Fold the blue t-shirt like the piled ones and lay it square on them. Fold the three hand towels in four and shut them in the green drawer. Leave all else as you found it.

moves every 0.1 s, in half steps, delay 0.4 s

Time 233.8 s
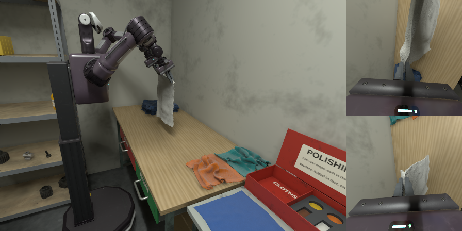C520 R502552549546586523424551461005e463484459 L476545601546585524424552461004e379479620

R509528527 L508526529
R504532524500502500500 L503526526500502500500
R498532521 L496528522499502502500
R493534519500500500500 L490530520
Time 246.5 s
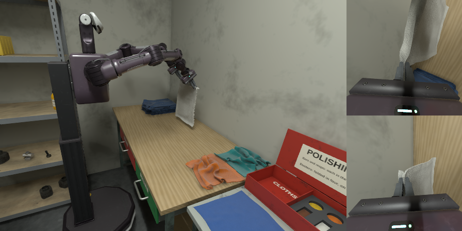C520 R545569588555579527429561465005e473510501 L519558639555579527430562465004e406506623

hold
hold
hold
hold
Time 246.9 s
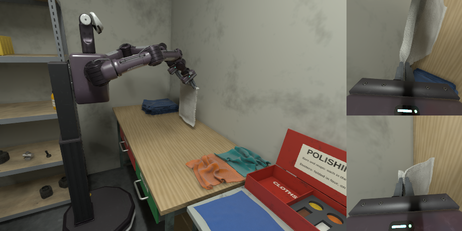C520 R545569588555579527429561465005e473510501 L520558639555579527430562465004e406506623

hold
hold
hold
hold
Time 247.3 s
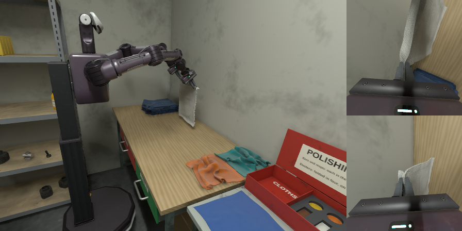C520 R545569588555579527429561465005e473510501 L519559639555579527430562465004e406506623

hold
hold
hold
hold
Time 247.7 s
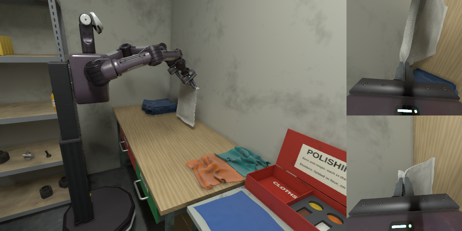C520 R545569588555579527429561465005e473510501 L519559639555579527430562465004e406506623

hold
hold
hold
hold
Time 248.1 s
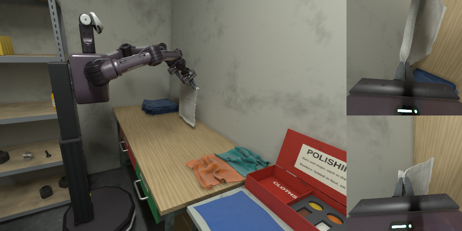C520 R545569588555579527429561465005e473510501 L519559639555579527430562465004e406506623

hold
hold
hold
R490498493 L487498494500500500500
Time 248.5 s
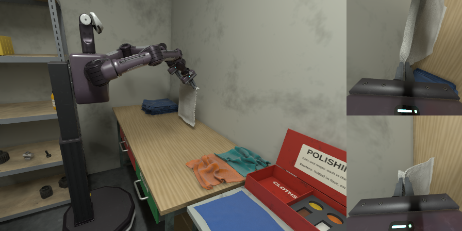C520 R545569588555579527429561465005e473510501 L519559639555579527430562465004e406506623

R481496489500500500500e500494496 L478496489499500502500
R467494482498500504500e501488489 L467494482498500504500
R452492475497500505500e502486481 L452494475499500506500
R440492468496500507500 L439492470498500508500
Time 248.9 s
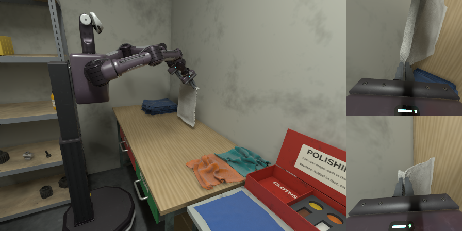C520 R545569588555579527429561465005e473510501 L519559639555579527430562465004e406506623

R433492465496500509500 L432492467496500509500
R427492462496500509500 L426492464495500511500e471484515
R425494461495500511500 L423494462495500511500e467472508
R424494461495500511500e499484475 L423494462495500511500e463464502
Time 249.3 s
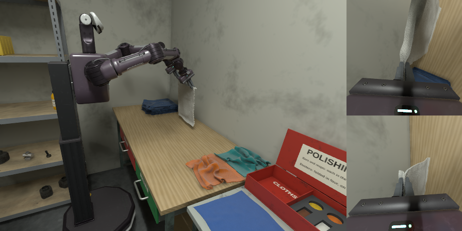C520 R539568585553581526428559464005e474506497 L513558636553580527428559464004e402505626

R423496462495500511500e491470478 L424496461494500513500e464460496
R424496463495500511500e483460480 L424496461494500513500e466460492
R425496461494500513500e479456483 L424498463494500513500e466464492
R427498462494500513500e477458484 L426498464494500513500e470472494
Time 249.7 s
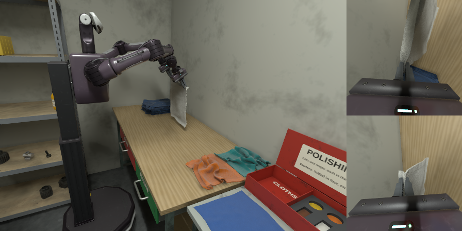C520 R523567577547585524424553462005e475503488 L498556628547585524424553463004e393500630

R426500464494500513500e476460486 L426500464494500513500e470474494
R423502462493500514500e483474485 L423502462494500513500e469478496
R420502459493500514500e484476483 L419500461493500514500e466476492
R418502458493500514500e482476482 L416500457492500516500e467480495
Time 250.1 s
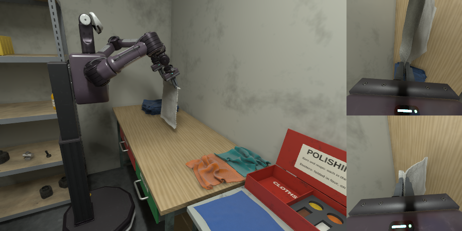C520 R507566569541589521420546460005e472494482 L481556620540589520420545461004e383492630

R415502456493500514500e486480482 L415502456493500514500e469490500
R416502459493500514500e482478482 L416502459493500514500e466486497
R419504461492500516500e483480485 L419502461492500516500e468486493
R426504464492500516500e491492487 L426504464492500516500e477494498
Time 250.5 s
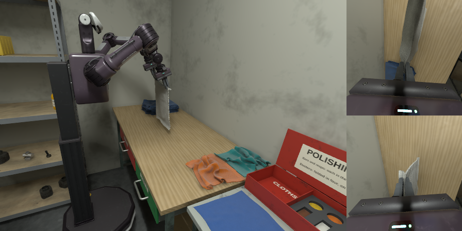C520 R491566561532593516417536458005e467487477 L465556612532593516416536459004e374486629

R436504467493500514500e499500488 L438504468493500514500
R451504474493500514500e503504495 L452504475493500514500
R465506481493500514500e504506500 L465506481493500514500
R478510489494500513500 L479510488497500512500
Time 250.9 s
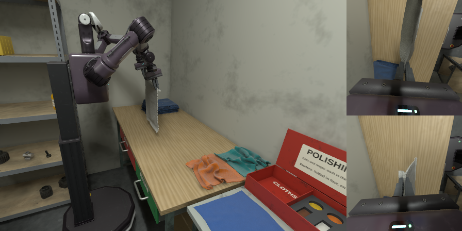C520 R473567552523597511413525457005e463482472 L447557603522597511413525457004e365484629

R491514496496500509500 L490512493498500508500
R497522496497500505500 L497520496496500507500
R497528496500500504500 L499528497
R498532499498500504500 L498532499498502504500
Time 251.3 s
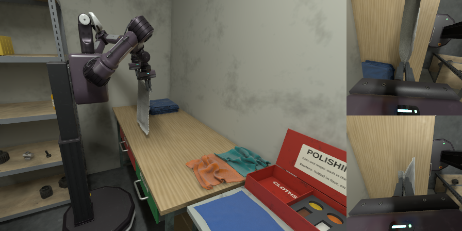C520 R462568546513599506411514456005e463482470 L436558598512599506411514456004e362484629

R501532498498500504500 L498532499
R506528501500500500500 L504528502500500500500
R512524503501500498500 L512524503501500498500
R521522508502500496500 L521522508502500496500
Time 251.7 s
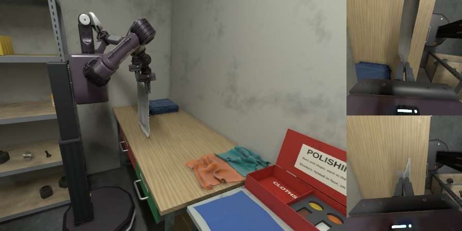C520 R461573546508600504411509456005e465484471 L435563597507600504411508456004e364485630

R530524512503500495500 L530522512503500495500
R535524515503500495500 L535524515503500495500e526502497
R537522516502500496500 L536524518502500496500
R535524515502500496500 L537522516502500496500
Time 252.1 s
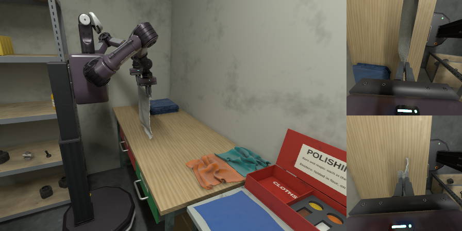C520 R462579547508600504411508455005e468487473 L436570598507600504411508456004e367487631

R533526514503500495500 L533524514503500495500e529520505
R531528513503500495500 L531526515503500495500e526520506
R531528515503500495500 L531530515503500495500
R531530515503500495500 L531530515503500495500
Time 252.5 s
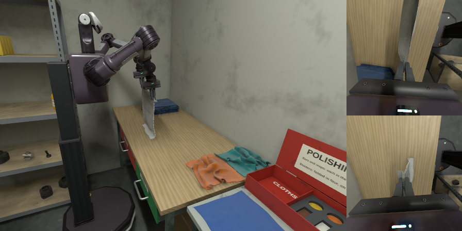C520 R470585550511599505411512456005e470490477 L444575602510599505411512456004e372488631

R531532513503500495500 L531532513503500495500
R531534513504500495500 L531532513503500495500
R533532514503500495500 L531532513503500495500
R533534514503500495500 L531532513503500495500e530534508
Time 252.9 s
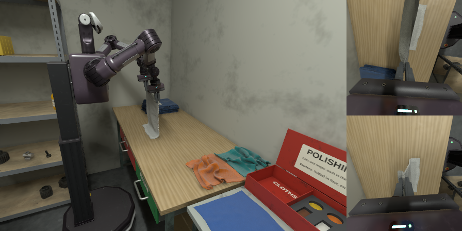C520 R477591554514599507412516456005e471494480 L452581606514599507411516456004e378492632

R531534513503500495500 L531534513503500495500
R531534513503500495500 L532534516503500495500
R531532515503500495500 L532532516503500495500
R531532513504500493500 L531532513504500493500
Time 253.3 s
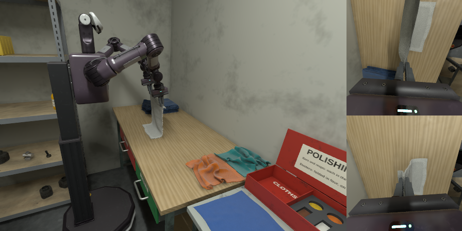C520 R485599558517598508412519456005e473498484 L459589609517598509412519457004e383495632

R533532514504500493500 L531532513504500493500
R531532513504500493500 L531530513504500493500
R531530513505500494500 L531530515504500493500
R531530513504500495500 L531532513503500495500
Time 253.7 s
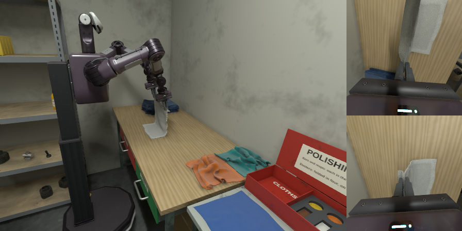C520 R492607562520597510413523456005e475503489 L467597613520597510413522457004e389501633

R531532513503500495500 L531532513503500495500e525538499
R531530513504500493500 L530528512504500493500e519540502
R529526514504500493500e507540512 L527526513504500493500e517538502
R522522511503500495500e508546506 L523522511503500495500e517536502
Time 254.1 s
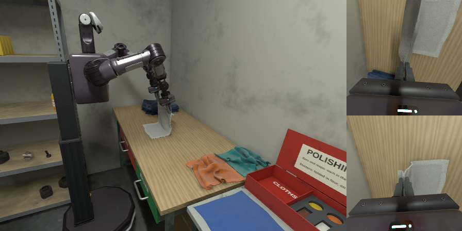C520 R499614565525596512414528457005e476509492 L474604616524596512414527457004e393506633

R518520504e507540504 L519518507502500496500
R514514503502500496500e504530506 L513512504502500496500
R508508502 L508506502
R502502501502500496500
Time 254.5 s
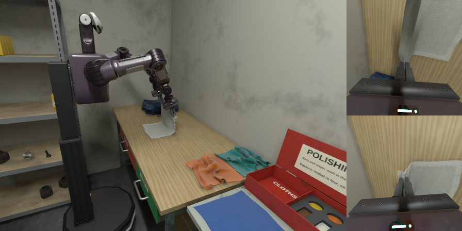C520 R507621569528595514415532457005e477516495 L481611620528595514415531458004e397513633

L498498499501500498500
R497498496
hold
hold
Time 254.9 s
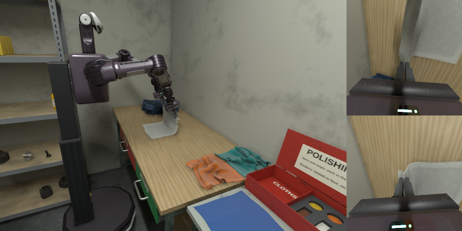C520 R510625570530594515416533458005e478521496 L484615622530594515415533458004e399517633

hold
hold
hold
hold
R495500497 L494502495501500498500
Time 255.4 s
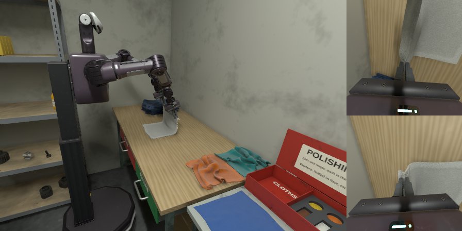C520 R510625570531594515416534458005e478521495 L484615622530594515416534458004e399517633

R491502496501500498500 L490506493502500496500
R486506493502500496500 L484510492
R480510490503500495500 L478514489502500496500
R476514486503500495500 L473520487503500495500
R474516485503500495500 L469524485504500493500
R473516487503502495500 L468526484504500493500
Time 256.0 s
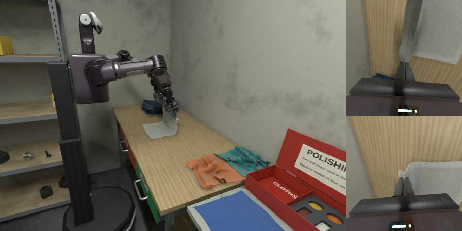C520 R509625570531594515416534458005e478521495 L484616621531594515416535458004e399517633

R472516489503502495500 L468526484503500495500
R473518487503500495500 L469526485503500495500
R473520487504500493500 L470526483503500495500
R473518487504500493500 L470526483503500495500e488534512
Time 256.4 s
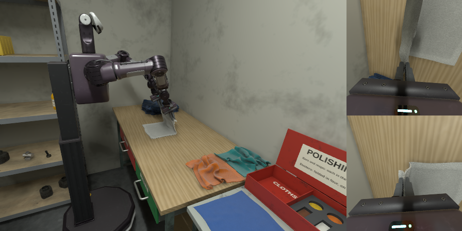C520 R505628568534593517417538459005e479523493 L478620619534593517417538459004e395519636

R473518487503500495500 L469524485504500493500
R473518487503500495500 L469526487504500493500
R473518487503500495500e503526490 L469526485503500495500
R473520487503500495500e505530489 L469526485503500495500e491526505
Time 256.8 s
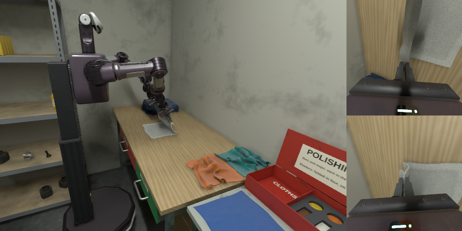C520 R499633565538591518419542460005e480525493 L472626616537591519419542460004e393523638

R476520486503500495500 L470526483503500495500e480538508
R475520488504500493500 L471528486504500493500
R472520489504500493500 L471526486504500493500
R473520487503500495500 L469528485503500495500e488528507
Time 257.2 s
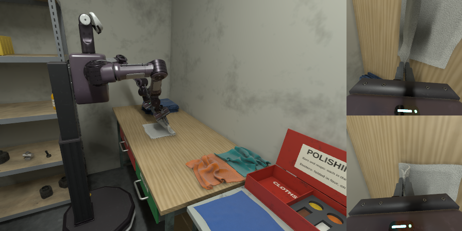C520 R493637563541589520420546461005e480528492 L465632613541589520421546460004e389528640

R475520488503500495500 L471526486503500495500e480536504
R475520488503500495500e499528497 L471528486503500495500e484532506
R475520488503500495500e501538489 L471528486504500493500e484532501
R477522489503500495500e499534493 L471528486504500493500e481534502
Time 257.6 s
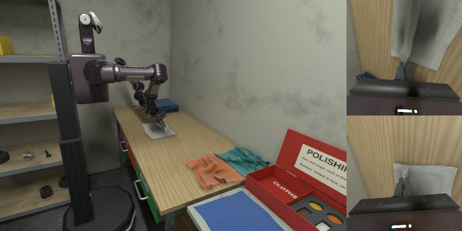C520 R488642560545587522422550462005e480533492 L459639610545587522423550461004e386534642

R477522489504500493500e496524503 L474526485503502495500e486528502
R478520489 L478524487503502495500e488526497
R482516491503500495500 L481522489503500495500e487526498
R487512494 L484516492e492518498
